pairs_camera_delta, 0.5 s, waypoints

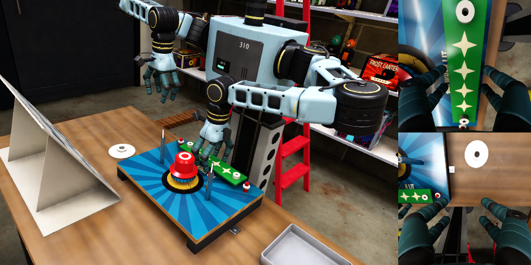R -121 -124 873, -10 86 49, -68 -42 60, 54, tips 19 -35 131, 19 35 131, -19 35 131, -19 -35 131. L 36 81 811, -10 86 49, 72 -28 63, 60, tips 19 38 131, 19 -38 131, -19 -38 131, -19 37 131. Base. Camera 534, 10 -87 -49

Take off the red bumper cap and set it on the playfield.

R: position x=+12 y=+16 z=-25 grip=+1 thumb thumb_x=+0 thumb_y=+0 thumb_z=+0 index index_x=+0 index_y=+0 index_z=+0 middle middle_x=+0 middle_y=+0 middle_z=+0 ring ring_x=+0 ring_y=+0 ring_z=+0 | L: position x=+4 y=-8 z=-9 rotation rx=+0.0 ry=-0.4 rz=-0.3 grip=-6 thumb thumb_x=+0 thumb_y=-2 thumb_z=+0 index index_x=+0 index_y=+3 index_z=+0 middle middle_x=+0 middle_y=+3 middle_z=+0 ring ring_x=+0 ring_y=-2 ring_z=+0 | base forward=+0 left=+0 turn_left=+0.0
